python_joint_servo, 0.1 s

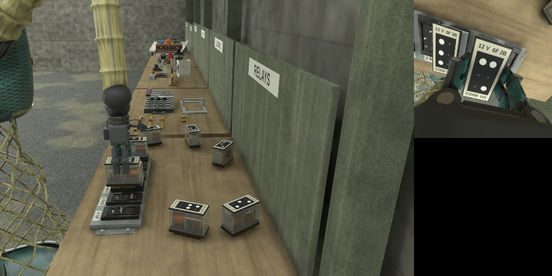R joints 143 34 -44 124 38 -10 -66, 366 -646 1007, 0 0 -100, -43 -90 0, 56. Torso joints 845. Base. Camera 56 -1673 1481, 49 80 -34, 85 -52 1
arm.servo_j([2.490, 0.595, -0.771, 2.158, 0.669, -0.172, -1.145])
arm.gripper.move(0.056)
torso.move(0.845)
base.move(0.000, 0.000, 0.000)

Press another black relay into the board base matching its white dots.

arm.servo_j([2.467, 0.655, -0.735, 2.144, 0.661, -0.114, -1.148])
arm.gripper.move(0.045)
base.move(0.000, 0.000, -0.001)
